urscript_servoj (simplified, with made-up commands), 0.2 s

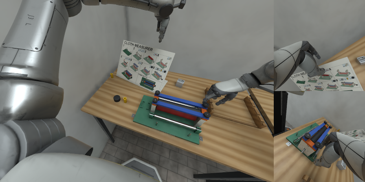R joints 58 72 -46 115 118 -73 -49, 539 -238 140, 0 0 -100, -18 98 0, 28, tips 14 23 135, 14 86 136, 7 47 80, -11 44 71. L joints 115 50 -99 90 86 -63 69, 766 107 341, 0 0 -100, -100 -1 0, 24, tips 14 -23 134, 16 -79 136, 7 -47 80, -11 -43 71. Torso joints 694. Base. Camera 132 27 542, 63 24 -73, 35 -94 0
right: servoj([1.0057, 1.2599, -0.7999, 2.0097, 2.0549, -1.2728, -0.8502])
right: rq_move(187)
right: set_thumb([0.014, 0.023, 0.135])
right: set_index([0.014, 0.086, 0.136])
right: set_middle([0.007, 0.047, 0.080])
right: set_ring([-0.011, 0.044, 0.071])
left: servoj([2.0137, 0.8648, -1.7240, 1.5745, 1.4985, -1.0972, 1.1974])
left: rq_move(196)
left: set_thumb([0.014, -0.023, 0.134])
left: set_index([0.016, -0.079, 0.136])
left: set_middle([0.007, -0.047, 0.080])
left: set_ring([-0.011, -0.043, 0.071])
set_torso([0.694])
set_base([0.000, 0.000, 0.0000])

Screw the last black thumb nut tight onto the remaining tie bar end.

right: servoj([0.9923, 1.3147, -0.8021, 2.0552, 2.0810, -1.2548, -0.8655])
right: rq_move(199)
right: set_index([0.016, 0.076, 0.135])
right: set_middle([0.006, 0.047, 0.080])
left: servoj([2.0177, 0.8700, -1.7236, 1.5842, 1.4973, -1.0994, 1.2023])
left: rq_move(197)
left: set_thumb([0.014, -0.022, 0.134])
left: set_index([0.016, -0.079, 0.135])
left: set_middle([0.007, -0.047, 0.079])
set_base([0.000, 0.000, 0.0002])
